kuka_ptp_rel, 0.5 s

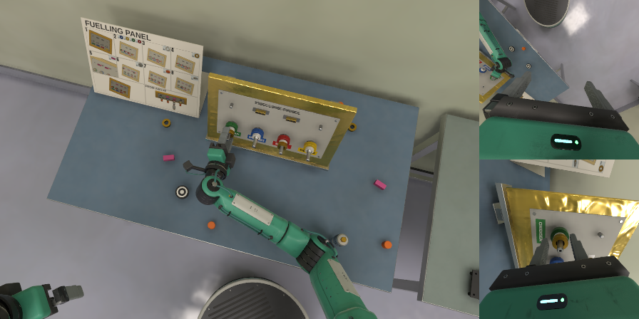R joints 30 11 -37 84 -43 -80 148, 739 -232 180, 73 -61 -31, 40 1 92, 44. L joints 152 46 -116 107 134 -99 55, 441 240 633, 0 0 -100, 0 100 0, 110. Torso joints 808. Base. Camera 370 -102 1324, 24 -11 -97, -42 -91 0

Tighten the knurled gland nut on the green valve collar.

R: PTP_REL {A1 5.62, A2 5.85, A3 -10.70, A4 -0.06, A5 8.14, A6 -5.42, A7 -42.18}
L: PTP_REL {A1 0.02, A2 0.05, A3 0.00, A4 0.01, A5 -0.01, A6 -0.03, A7 -0.02}
